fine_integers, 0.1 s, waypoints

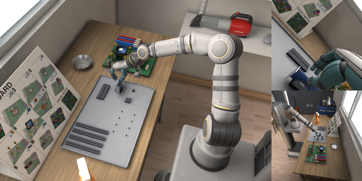R 504 -217 85, 6 0 -100, 100 2 6, 15, tips 13 26 105, 20 53 105, 5 53 105. Base. Camera 208 522 926, 18 -63 -76, -95 -31 3
50418,-21745,8545,21682,22086,678,1477,1295,2576,10462,1981,5289,10529,533,5338,10538,0,0,0

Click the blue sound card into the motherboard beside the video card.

50419,-21740,6744,21681,22086,676,1512,1305,2549,10467,1992,5343,10577,540,5307,10573,1,-14,-1
